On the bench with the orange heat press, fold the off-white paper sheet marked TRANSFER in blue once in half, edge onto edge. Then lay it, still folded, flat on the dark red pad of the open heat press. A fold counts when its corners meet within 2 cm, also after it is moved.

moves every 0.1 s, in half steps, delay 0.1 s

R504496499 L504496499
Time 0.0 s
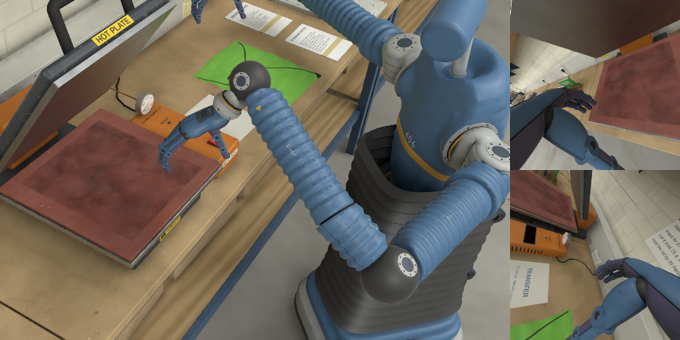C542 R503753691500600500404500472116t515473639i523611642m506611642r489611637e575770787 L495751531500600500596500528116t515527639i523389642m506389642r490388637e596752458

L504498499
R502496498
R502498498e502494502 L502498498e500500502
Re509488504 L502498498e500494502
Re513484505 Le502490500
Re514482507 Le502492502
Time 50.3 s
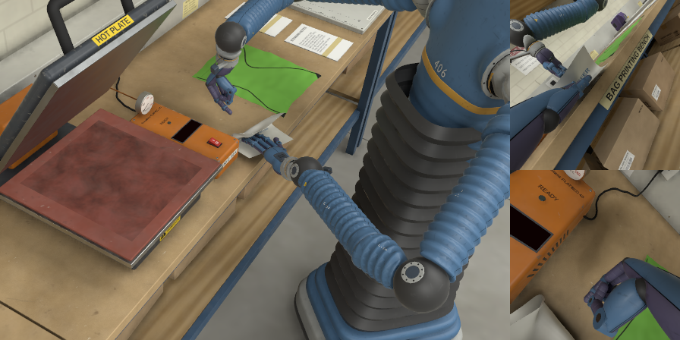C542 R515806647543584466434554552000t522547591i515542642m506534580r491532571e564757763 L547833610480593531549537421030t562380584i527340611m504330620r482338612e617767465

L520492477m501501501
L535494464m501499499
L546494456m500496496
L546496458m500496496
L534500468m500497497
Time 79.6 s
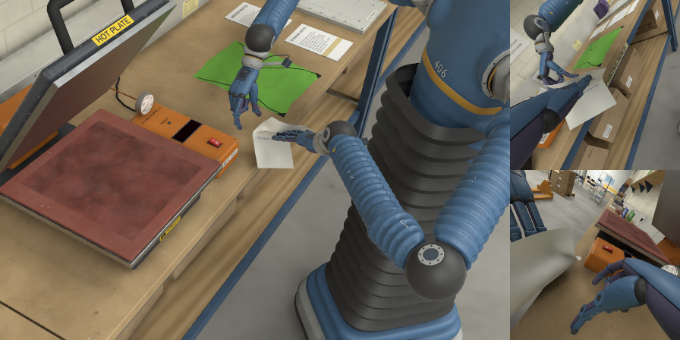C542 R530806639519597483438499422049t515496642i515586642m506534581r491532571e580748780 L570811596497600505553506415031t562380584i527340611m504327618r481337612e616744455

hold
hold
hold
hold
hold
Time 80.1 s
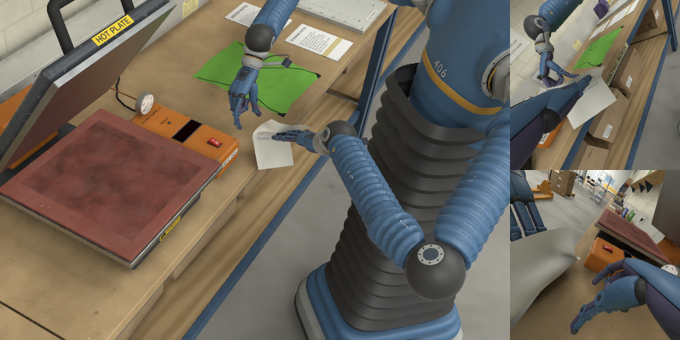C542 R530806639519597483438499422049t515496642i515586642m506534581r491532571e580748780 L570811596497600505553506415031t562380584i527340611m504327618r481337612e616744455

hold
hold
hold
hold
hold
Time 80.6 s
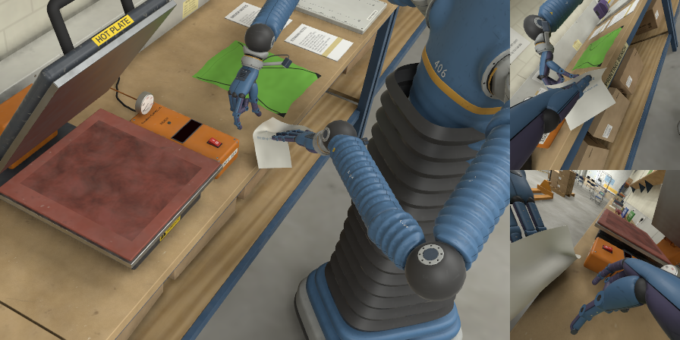C542 R530806639519597483438499422049t515496642i515586642m506534581r491532571e580748780 L570811596497600505553506415031t562380584i527340611m504327618r481337612e616744455

hold
hold
hold
hold
hold
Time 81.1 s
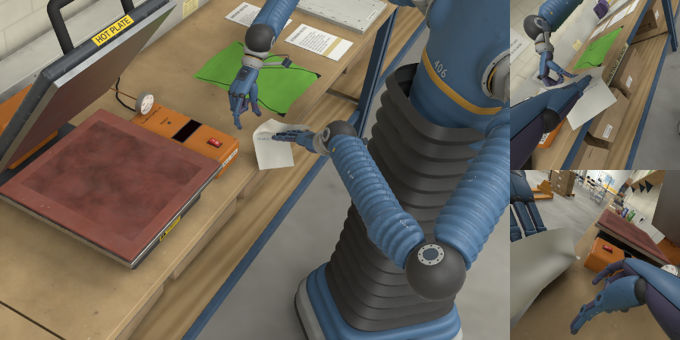C542 R530806639519597483438499422049t515496642i515586642m506534581r491532571e580748780 L570811596497600505553506415031t562380584i527340611m504327618r481337612e616744455

hold
hold
hold
R495496505 L500500500
R488496511 L498502502502500502500
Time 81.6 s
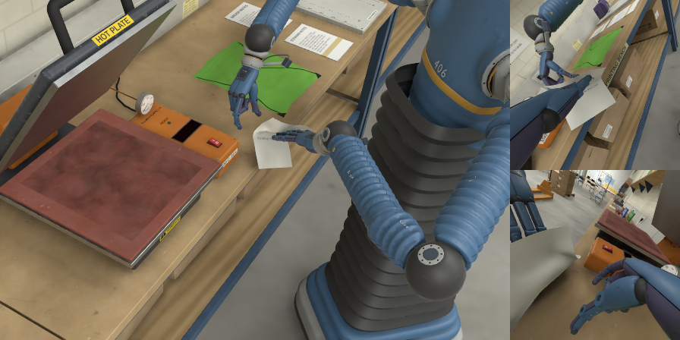C542 R530806639520597483438499422049t515496642i515586642m506534581r491532571e580748780 L570811596497600505553506415031t562380584i527340611m504327618r481337612e616744455

R484496512 L498502502505500503500
R486496511 L500502502
R486496511 L500502500503500504500
R486496511 L498502502505500503500
R484496512 L498504502
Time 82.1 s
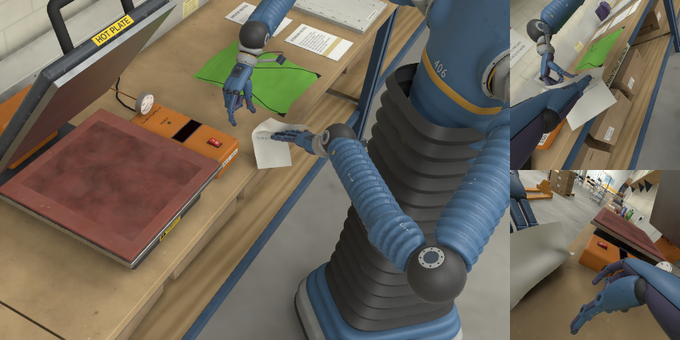C542 R525806643520597483438499422049t515496642i515586642m506534581r491532571e581747781 L569812597495600508552510415031t562380584i527340611m504327618r481337612e617746455

R484496513 L498504502505500503500
R486496513 L496506503
R486496511 L496506503505500503500
R484498512 L497506505
R484498513 L498506502505500503500
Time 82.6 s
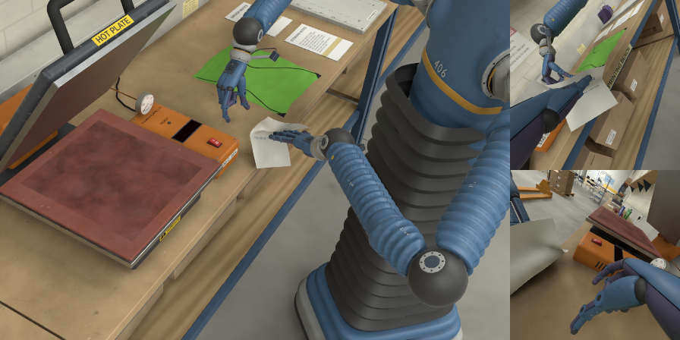C542 R520806647519597483438499422049t515496642i515586642m506534581r491532571e581745782 L568814598493599512552514416031t562380584i527340611m504327618r481337612e619749455

R486496513 L499506504
R488496511 L499506504505500503500
R493496506 L497506505
L496506503503500504500
L496506503505500503500
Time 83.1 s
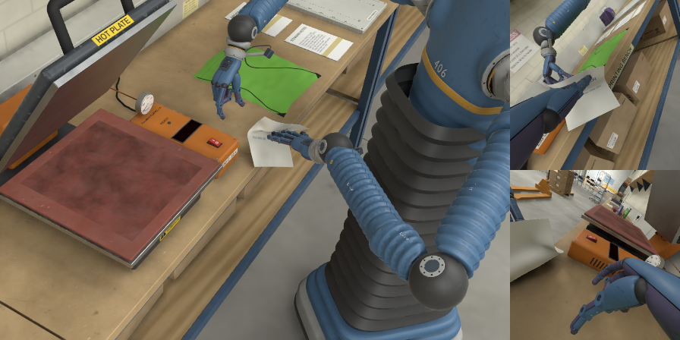C542 R517806649520597483438499422049t515496642i515586642m506534581r491532571e582744783 L566817599491598515552518416031t562380584i527340611m504327618r481337612e620752456

L498508502505500503500
L499508504
L497508505502500502500
L497508505505500503500
L497508505
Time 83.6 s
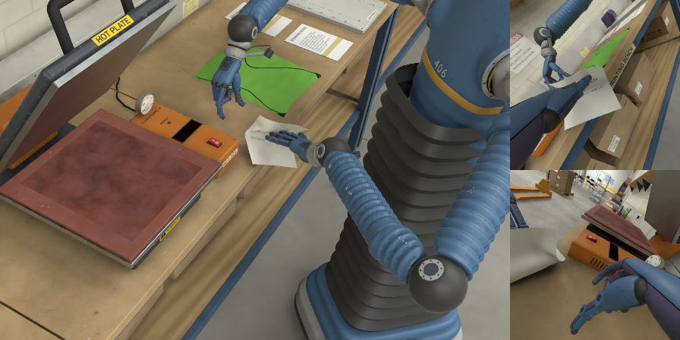C542 R517806649519597483438499422049t515496642i515586642m506534581r491532571e582744783 L565820601489598519551522417031t562380584i527340611m504327618r481337612e621756456

L497508505503500504500e497506505
L497508505504500501500e497506505
L496510503504500501500e501510504
L496510503503500504500
L497508505503500504500
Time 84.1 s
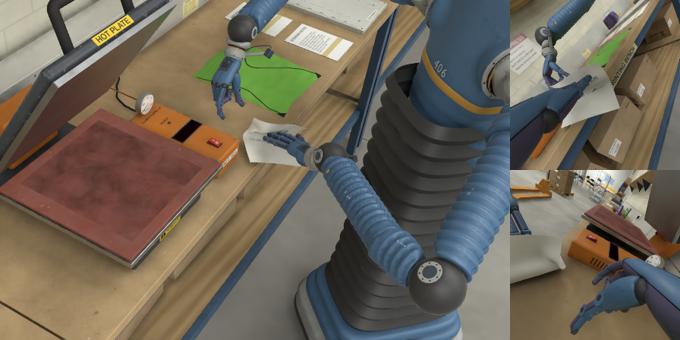C542 R517806649520597483438499422049t515496642i515586642m506534581r491532571e581744783 L563823603487597522551525418031t562380584i527340611m504327618r481337612e622758457

L499508504
L499508504504500501500
L497508505505500503500
hold
hold
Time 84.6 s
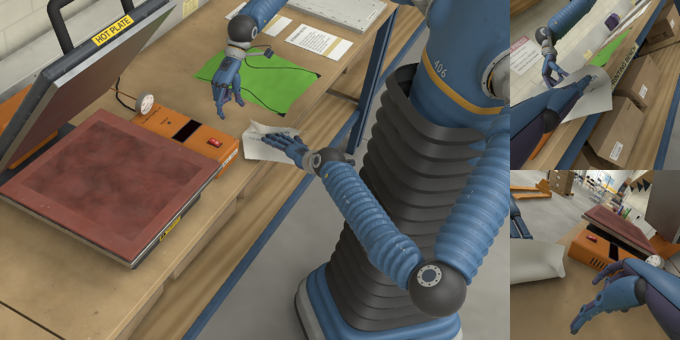C542 R517806649519597483438499422049t515496642i515586642m506534581r491532571e582744783 L562825604485596524550528418031t562380584i527340611m504327618r481337612e623762458

hold
hold
R506498509500510500500 L499504496
R512498520500520500500 L496508493498500498500
R516496525500524500500 L494510491
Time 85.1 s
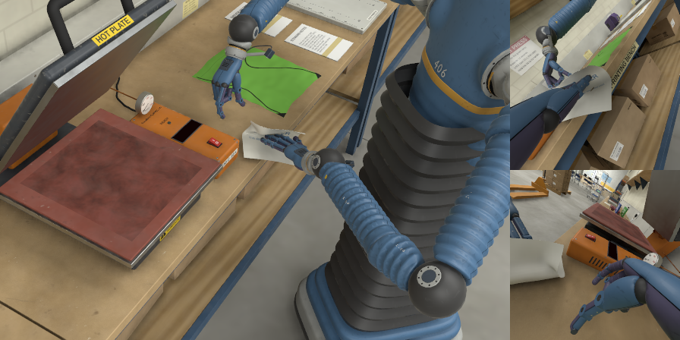C542 R518806651519597482432499427049t515496642i515586642m506534581r491532571e584743785 L561826604486596524550528418031t562380584i527340611m504327618r481337612e623761458

R514496526498524502500 L494508491
R513498524500524500500 L496510491
R513496524500524500500 L496512493
R513496524500524500500 L499512494
R513498524500522502500 L502510498
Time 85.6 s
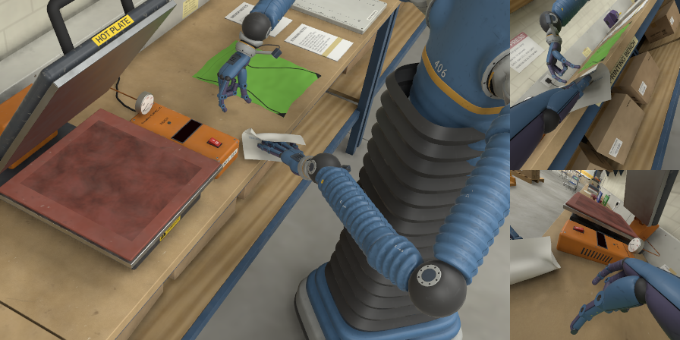C542 R521806658514597478418499443049t515496642i515586642m506534581r491532571e591737791 L560830602486596523550527418031t562380584i527340611m504327618r481337612e623761458

R513498524500522500500 L502508498
R513496522500522500500 L502510500498500500500
R509496512500514500500 L501506504498498498500m501502502
L500504510498496498500r500501500
L499502513498494498500m501504504
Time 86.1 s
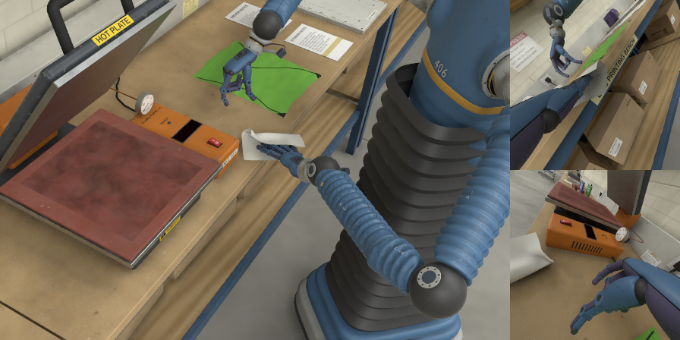C542 R523806662510596476410498456049t515496642i515586642m506534581r491532571e595734794 L559832603485596523551528419033t562380584i527339610m504325614r482336611e624764459

L501502514498492498500m500505505r500501500
L501502514497492496500m500505505r500501500
L501502514497492496500r500502499
R502496500 L500504518495492497500m499504505
L498504521495490497500m499504505r500499495
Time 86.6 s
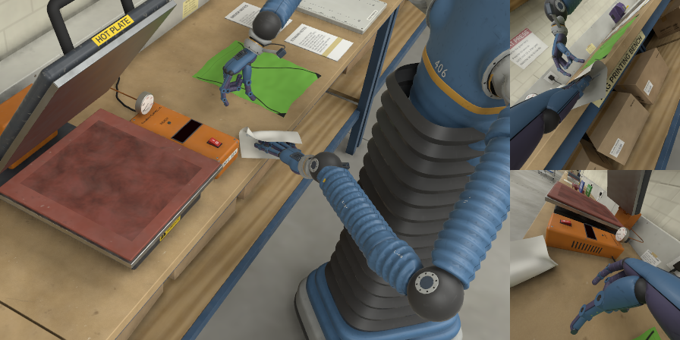C542 R523806662510596476410498456049t515496642i515586642m506534581r491532571e595734793 L559831606483596523556529422032t562380584i527339611m505327615r482337612e625770462

L497502523495488497500m500505506
L495500526495488495500m500506507r500501501
L495500526495488495500m500507508r500501503
L495500526495488497500
L495500526495488497500m500508509r500502504e481526535
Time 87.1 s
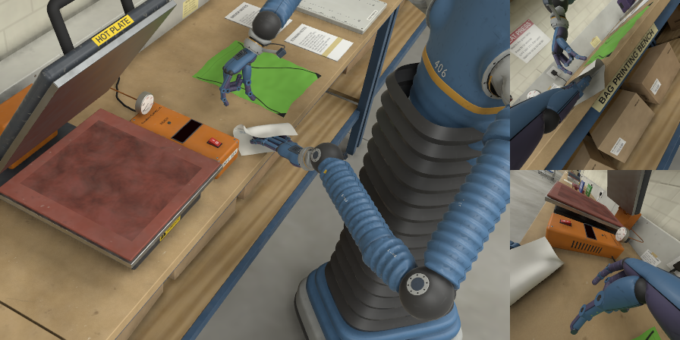C542 R523806663510596476410498456049t515496642i515586642m506534581r491532571e595734793 L557831613481596520565528429032t562380584i527339611m504326615r482338611e624781470

L495500526497488496500i499500501r500500501e479524537
L495502524495486495500r500499500e479524537
L495502526495486495500m499508508e480528539
L495502526495486495500e478526539
L495502526495488495500i501500500m499508509
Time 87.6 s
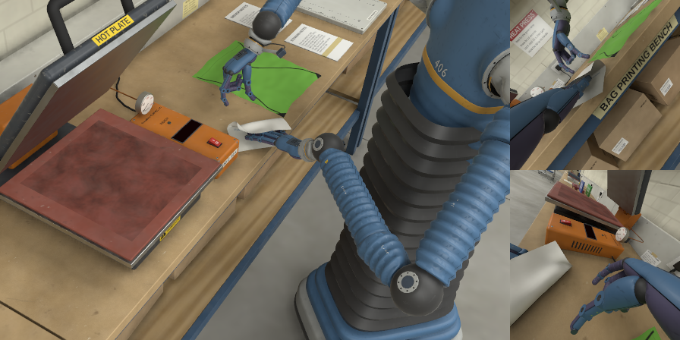C542 R523806663510596476410498456049t515496642i515586642m506534581r491532571e595734793 L555831620480596518573527437032t562380584i526339611m504327616r482337612e622788478

L495502524495488495500
L495502524495488495500
L495502526497486495500m500509510
L495502524497488495500m501509510
L497502515495492495500
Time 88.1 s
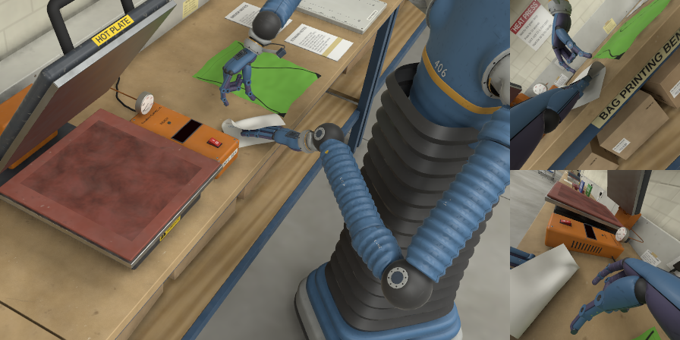C542 R523806663510596476410498456049t515496642i515586642m506534581r491532571e595734793 L553831626478596515579527445032t562380584i527339611m503327617r482337612e620794486

hold
Lm501509509
hold
hold
R510498490500502500500 Lm501509509
R516498478500504500500
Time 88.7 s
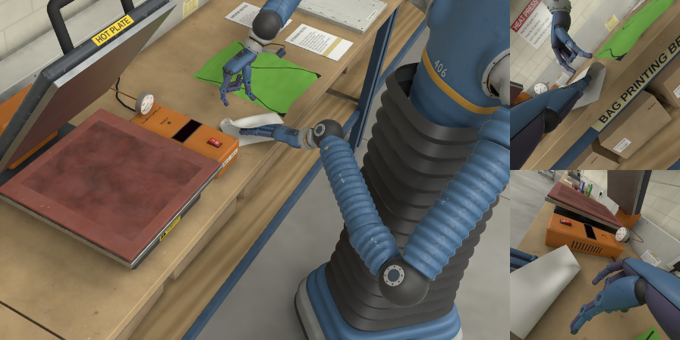C542 R523806662510596476410499456049t515496642i515586642m506534581r491532571e595735793 L553830627478597514580526447032t562380584i527339611m503328617r482337612e619796489

R519496474502504500500 Lm502509509
R519496474500504500500
R519498474500504502500
R519498476500504502500
R517498476500504500500 Lm502509510
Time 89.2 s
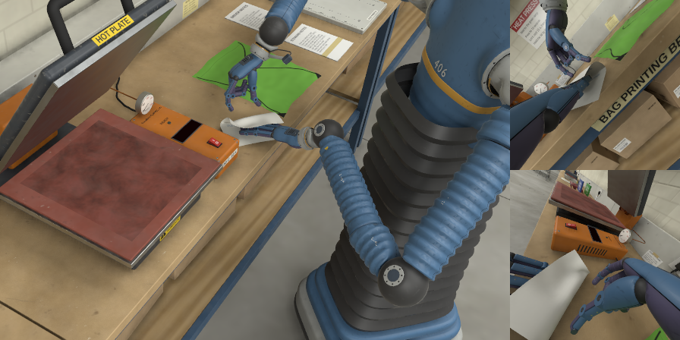C542 R527806656509597476409498459049t515496642i515586642m506534581r491532571e592739791 L553830627478597514580526447032t562380584i527339611m504328617r482337612e619796489

R516500478
R511502483
R508502488e492506493
R508502488e492506493
R508502488e492506493
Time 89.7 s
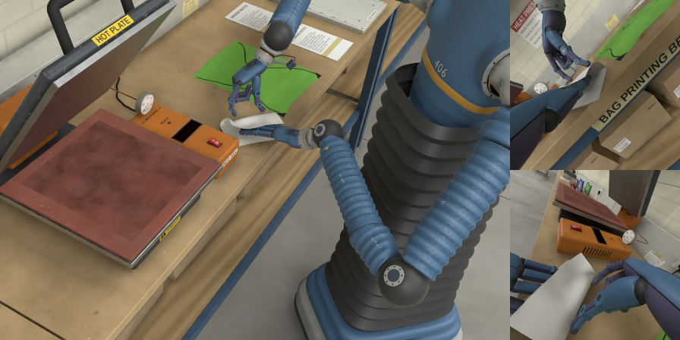C542 R530807651509597476408498461049t515496642i515586642m506534581r491532571e590743789 L553830627478596514580526447032t562380584i527339611m504328617r482337612e619796489

R506504489e494512493
R504502491
R506502491
R506502491
R506502491
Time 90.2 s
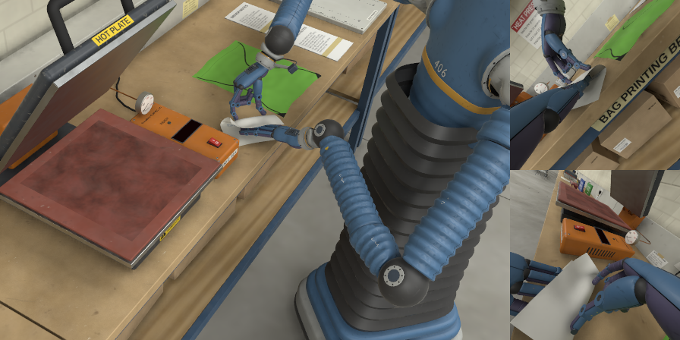C542 R531809649509597476408498461049t515496642i515586642m506534581r491532571e589746787 L553830627478596514580526447032t562380584i527339611m504328617r482337612e619796489

R504502491 Lm502510510
L504502499499502496500
R504498497 L502498498
L501496496500504498500
L501496494500504500500m501508508
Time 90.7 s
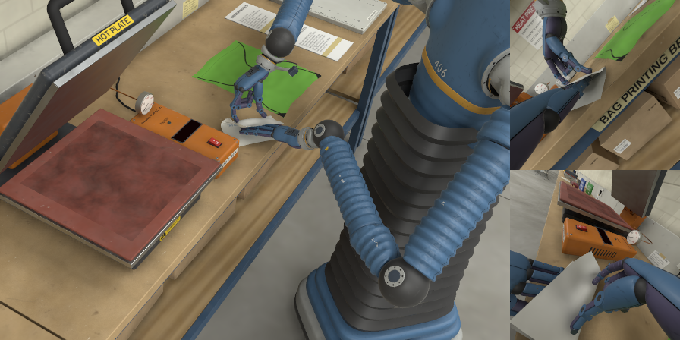C542 R531810648509597476408498461049t515496642i515586642m506534581r491532571e588747786 L552830627477596515580527446030t562380584i527339611m505330620r482337612e620796488

L503498487500506500500m501506506
L504500481500508498500m500504504
L504500479500508498500m500503503
L501502477500508500500m499502502
L501502475500508500500m499501501
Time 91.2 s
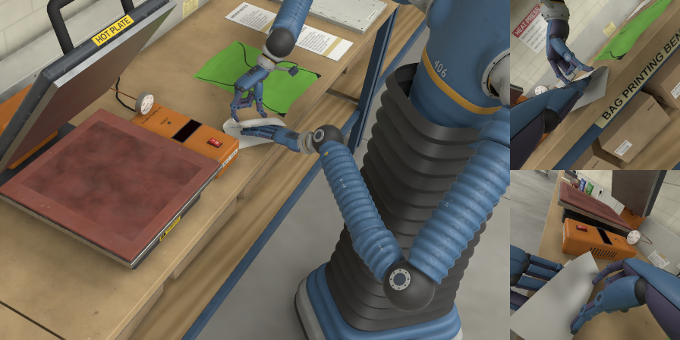C542 R531810648509597476408498461049t515496642i515586642m506534581r491532571e588747786 L553830623477596517575529441029t562380584i527339611m506332622r482337612e621792482

L502500471500510498500m498501501e497466468
L504500469500514498500m498500500e496458462
L501498465500516500500e498454462
L500500463500516500500m499500500e498454462
L500498463502514498500m499500500
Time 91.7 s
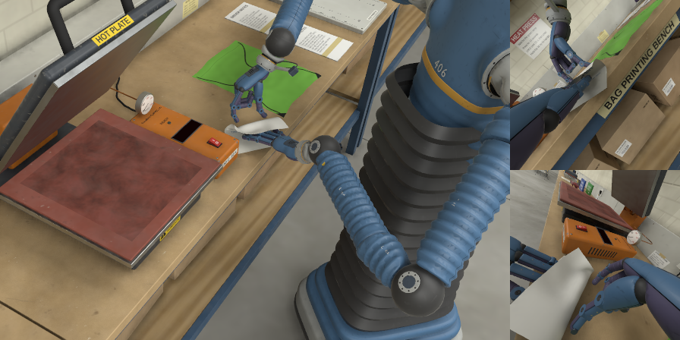C542 R531810648509597476408498461049t515496642i515586642m506534581r491532571e588747786 L552830615479596520567529432030t562380584i527339611m504330620r482337612e622782472

L501498465502514498500m500499499
L500496463500516500500m500499499
L499496465500516500500m500499499
L501498465502516500500
L501498465502516500500m500499499
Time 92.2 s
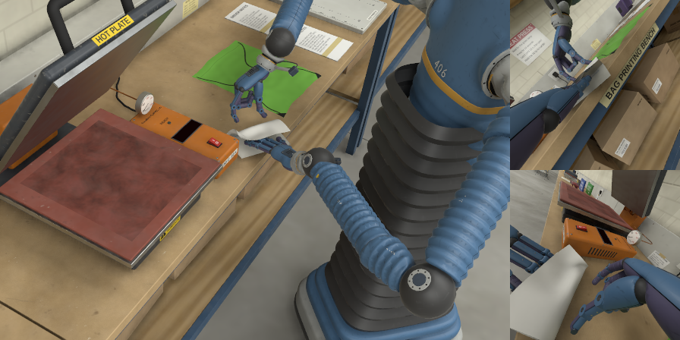C542 R531810648509597476408498461049t515496642i515586642m506534581r491532571e588747787 L552830606482595524557530423031t562380584i527339611m504329619r482337612e622769463

L500498463500516500500
L501498465500516500500
L501498467502514498500
L502496479502510498500
L500496492500504500500
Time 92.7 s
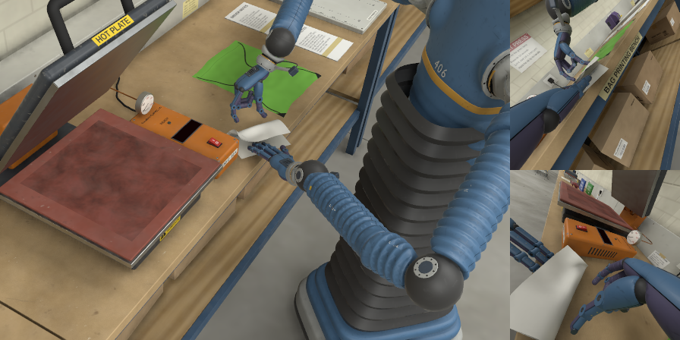C542 R531810648509597476408498461049t515496642i515586642m506534581r491532571e588747787 L552830598486595527547530417031t562380584i527339611m504328618r482337612e618753457

hold
L504498499
hold
hold
R502498491500496500500 L500510502505500503500
R501502485502490500500 L500522502509500506500
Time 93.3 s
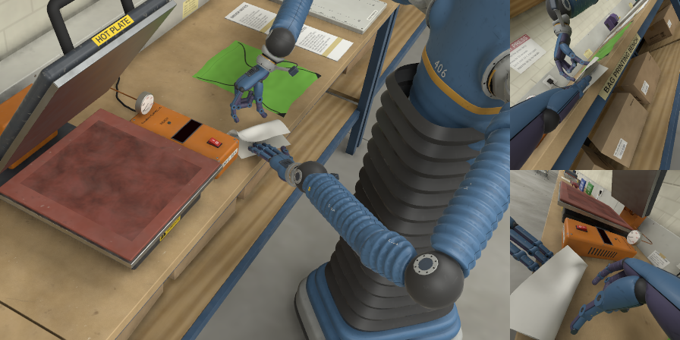C542 R531810647509597476409499460049t515496642i515586642m506534581r491532571e588747786 L552831598485595527546531417031t562380584i527339611m504328618r482337612e619754457

R501502484502488500500 L500524502514500507500
R503500485500488498500 L500520502511500506500
R505500485500488498500 L502514502507500503500i499500500
R505500485500490500500 Lm501503503r500501501
R505498487 L502504500r500502502
